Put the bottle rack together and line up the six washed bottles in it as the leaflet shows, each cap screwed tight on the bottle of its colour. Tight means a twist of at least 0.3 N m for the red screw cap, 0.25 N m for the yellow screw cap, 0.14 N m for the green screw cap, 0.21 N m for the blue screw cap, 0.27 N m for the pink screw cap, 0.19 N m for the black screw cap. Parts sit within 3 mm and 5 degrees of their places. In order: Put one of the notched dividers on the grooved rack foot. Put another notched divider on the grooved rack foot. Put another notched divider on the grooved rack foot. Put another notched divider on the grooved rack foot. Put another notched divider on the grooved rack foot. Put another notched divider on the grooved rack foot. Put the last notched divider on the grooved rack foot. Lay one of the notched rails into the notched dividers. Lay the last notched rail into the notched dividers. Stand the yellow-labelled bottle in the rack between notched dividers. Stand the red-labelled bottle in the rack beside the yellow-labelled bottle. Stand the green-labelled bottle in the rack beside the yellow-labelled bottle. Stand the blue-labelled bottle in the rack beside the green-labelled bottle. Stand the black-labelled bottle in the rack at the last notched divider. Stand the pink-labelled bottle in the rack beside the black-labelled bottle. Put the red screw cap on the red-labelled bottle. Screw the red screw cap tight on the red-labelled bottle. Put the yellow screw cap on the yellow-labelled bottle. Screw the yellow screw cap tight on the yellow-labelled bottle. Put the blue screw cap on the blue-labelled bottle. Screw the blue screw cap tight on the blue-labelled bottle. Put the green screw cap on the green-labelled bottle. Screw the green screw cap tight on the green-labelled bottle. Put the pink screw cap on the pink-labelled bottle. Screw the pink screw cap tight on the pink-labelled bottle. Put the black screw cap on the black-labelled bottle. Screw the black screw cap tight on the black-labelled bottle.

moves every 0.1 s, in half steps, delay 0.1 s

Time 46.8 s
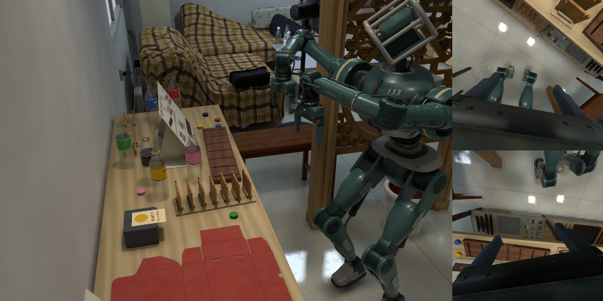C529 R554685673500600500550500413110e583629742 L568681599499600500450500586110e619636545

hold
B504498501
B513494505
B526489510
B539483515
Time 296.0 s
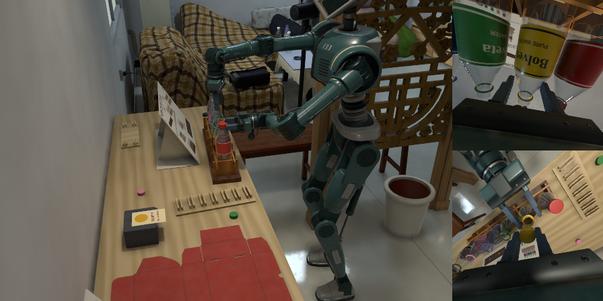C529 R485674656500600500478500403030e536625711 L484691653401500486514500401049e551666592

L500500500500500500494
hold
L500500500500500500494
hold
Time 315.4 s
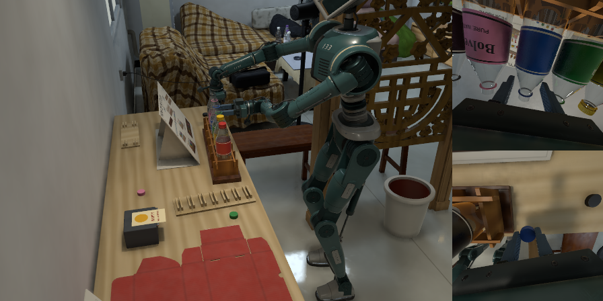C529 R481716754500600500447501585030e551648777 L478691690401500486514500401048e549670628

R520398477496420498500 L494500500500500500494
R529402469497418500500
R537408460497418500500 L503502500500500500494
R544420451499420498500
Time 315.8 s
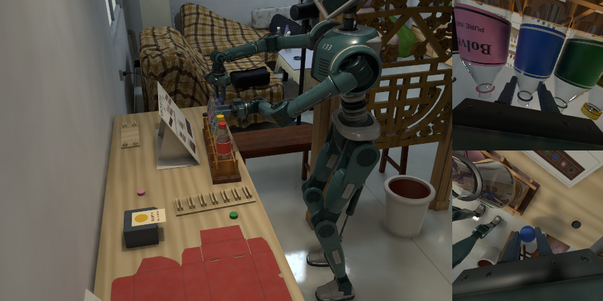C529 R487698748501600498412501547030e553640783 L478691690401500486514500401042e549670628

R548428439499420498500 L500500500500500500494
R537432430497420500500
R522432425497420500500 L500500500500500500504
R500436421500420500500
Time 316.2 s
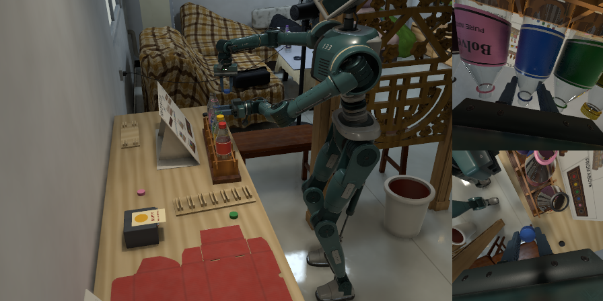C529 R495682732502600498402501483030e552635783 L478691690401500485515500401040e549670628

R481440418500418500500
R466450416500418500500
R459462414500420503500
R455480409500420503500
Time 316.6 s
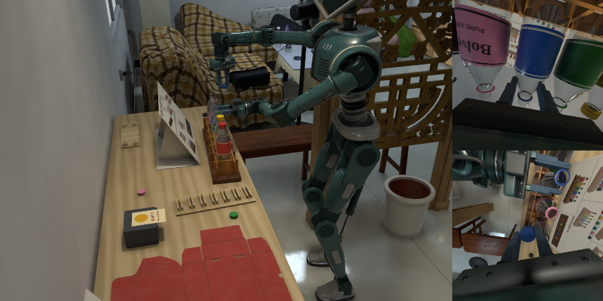C529 R487672715501600500428501431030e541629768 L478691690401500485515500401040e549670628

R457494408501422502500
R462502411501430502500
R470502417498442501500
R482504434498464501500
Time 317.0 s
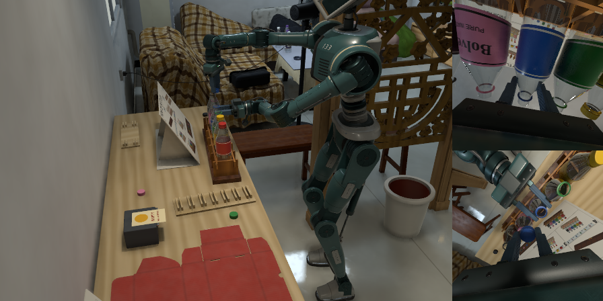C529 R480672697502600501467501405030e534627748 L478691690401500485515500401040e549670628

R493502453498484501500
R497502476
R499500493
R500500500500500500500
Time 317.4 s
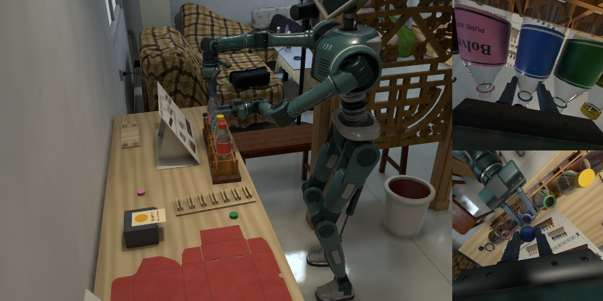C529 R479672692501600501471501404030e533627742 L478691690401500486514500401040e549670628

hold
R501502502500500500492
R506510500
R511522498501500502500
R514532495
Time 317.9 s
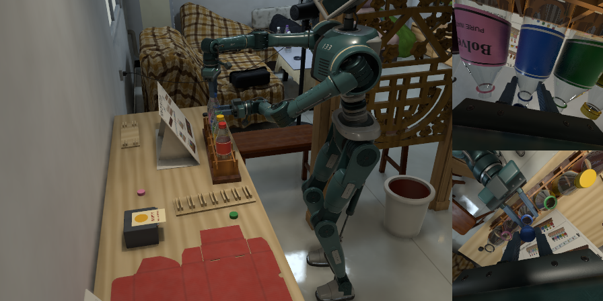C529 R481675692500600501471501404030e534628743 L478691690401500486514500401040e549670628

R514538495
R510534499
R504526502
R500520500
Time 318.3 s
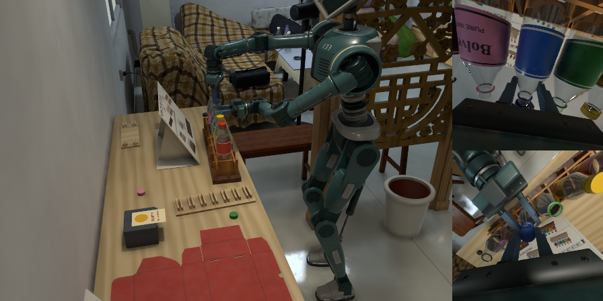C529 R482682691500600501471501404030e534631745 L478691690401500486514500401040e549670628

R500516500500508500500
R500510500503544500500
R498506501503584500500
R498506501501606502500
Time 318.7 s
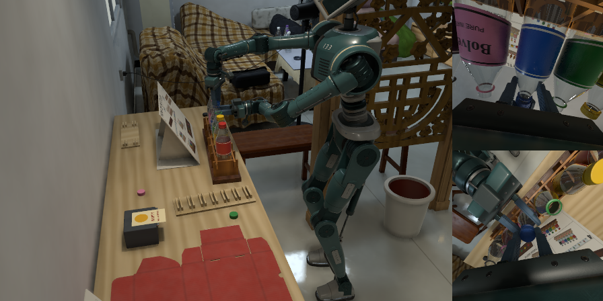C529 R482683691501600501444501417030e534632745 L478691690401500486514500401040e549670628

R500506503501612502500 L498502501500500500504
R500506503503612500500
R500506503504612502500
R498506501504612502500
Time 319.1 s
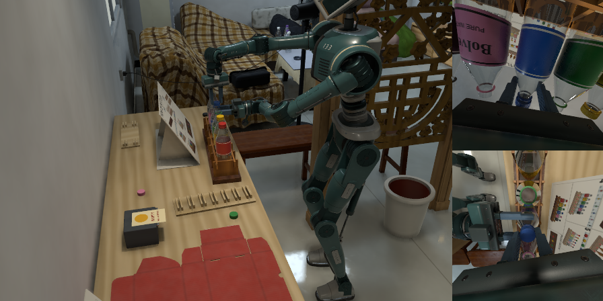C529 R482683691501600501400501492030e534633744 L478691690401499486514500401039e549670628

R500506503501610502500
R498506501503610503500
R498506501503612503500
R498506501503612503500
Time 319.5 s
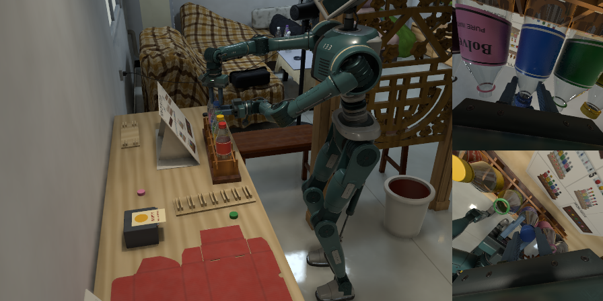C529 R482683691501600501425500566030e534634744 L478691690401499486514500401039e549670628

R500506503503612503500 L497502500
R500504503504612502500
R500504503504612502500
R500504503506612500500
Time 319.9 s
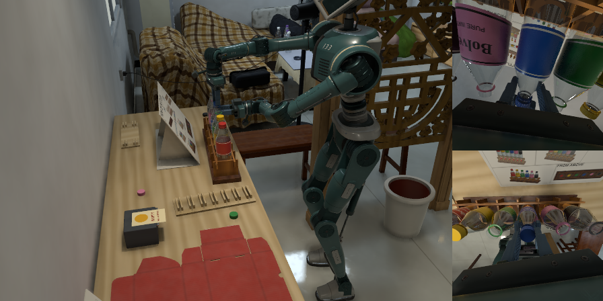C529 R482683691500600500485500599030e534635745 L478691690401500486514500401039e549670628

R500504503506612500500
R500504503506610500500 L497502500499500498500
R500504503507610499500
R503504503506612498500
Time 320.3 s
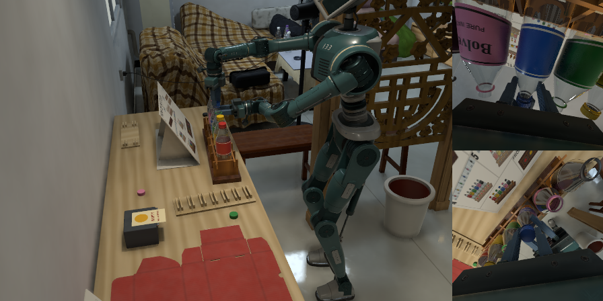C529 R482683691500600500568500573030e534637744 L478691690401500486514500401039e549670628

R503504503504612499500
R503504503504610499500
R503504503503610497500
R501502502503612497500
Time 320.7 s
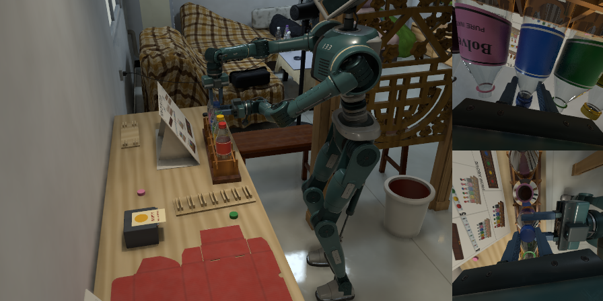C529 R482683691499600501599501512030e534638744 L478691690401500486514500401039e549670628

R501502502503604497500e502516490
R501502502502566499500
R501502502502526499500
hold
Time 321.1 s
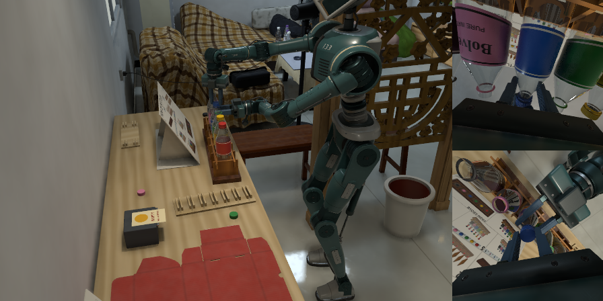C529 R482683691500600501593501463030e535640743 L478691690401500486514500401039e549670628

hold
R501502502502498499510
R501502502502498499509
R500502500
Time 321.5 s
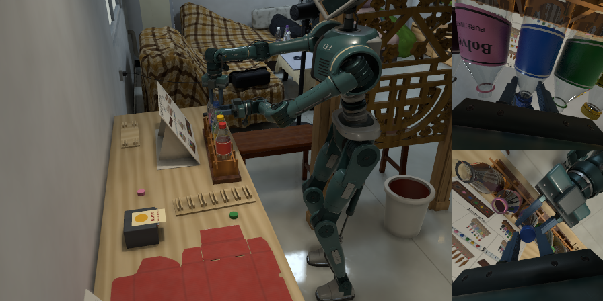C529 R482683692500600502593501463039e535640743 L478691690401500486514500401039e549670628

hold
R499500498500494500500
R500500500499456498500
R500500500499416498500
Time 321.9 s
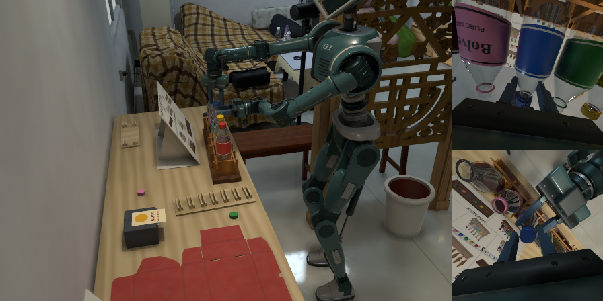C529 R482684691500600502597500475039e535640743 L478691690401500486514500401039e549670628

R500498500499396498500
R500500500499392498500
R500500500499392498500
R500500500499392498500
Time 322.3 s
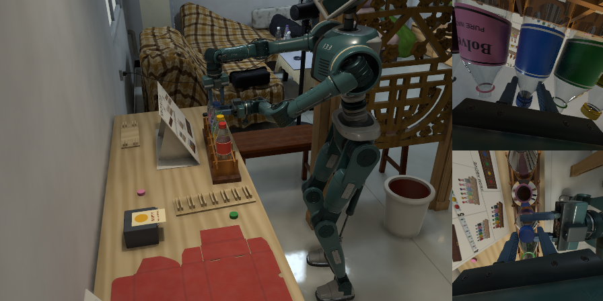C529 R482683692501600502587499549039e534638744 L478691690401500486514500401039e549670628

R499500498499390498500
R498500501499390498500
R498500501499392498500
R500500500499392498500
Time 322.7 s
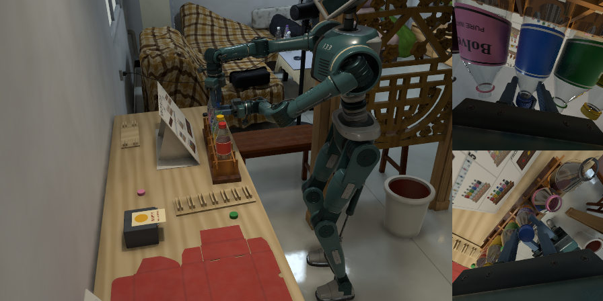C529 R482683692500600502526498597039e534636744 L478691690401500486514500401039e549670628

R499500498499392498500
R499500498499392498500
R500500500499392498500
R500502500499390498500
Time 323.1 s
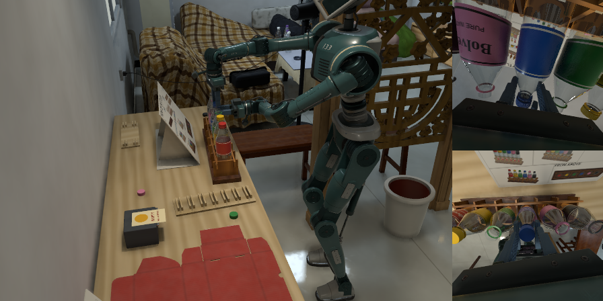C529 R482683691500600502450499586039e534635744 L478691690401500486514500401039e549670628

R498500501499390498500
R498500501499392498500
R500500500499392498500
R500500500499392498500
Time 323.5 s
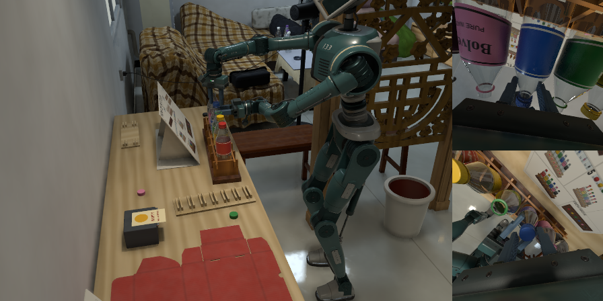C529 R482683692500600502403500525039e534633745 L478691690401500486514500401039e549670628

R500500500499392498500
R500500500499392498500
R500500500499390498500
R499500498499390498500
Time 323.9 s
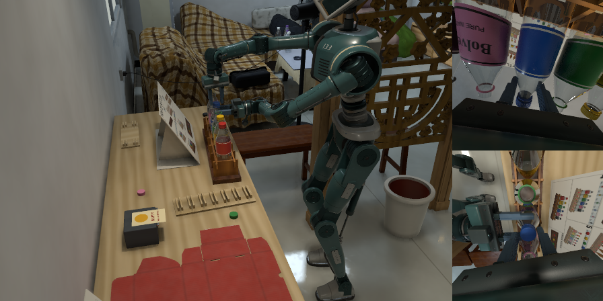C529 R482683692500600502414501448039e534632745 L478691690401500486514500401039e549670628

R499500498499392498500
R499500498499400498500
R500500500500434500500
hold
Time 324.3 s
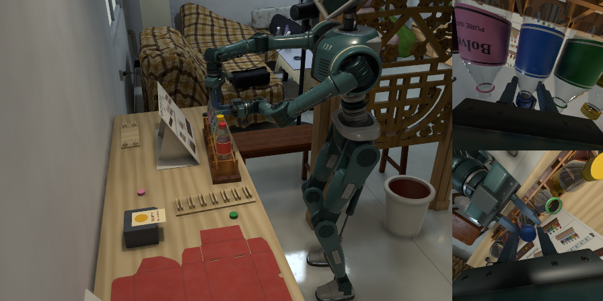C529 R482683691500600501466501406039e534631745 L478691690401500486514500401039e549670628

hold
R500500500500500500492
hold
hold
